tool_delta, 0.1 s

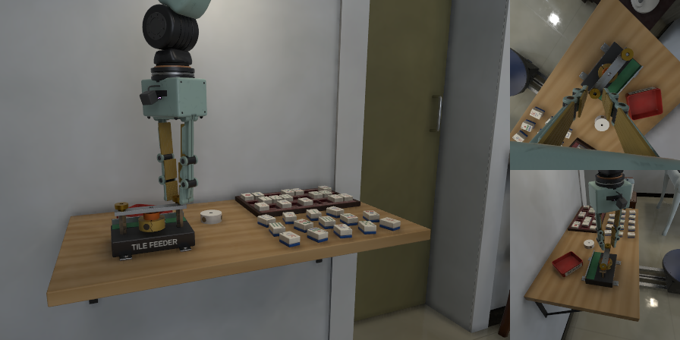R -170 194 804, 0 100 0, -79 0 61, 38. Camera 312, 0 18 98, 100 0 0

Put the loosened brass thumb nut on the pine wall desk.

R500500500500500509481
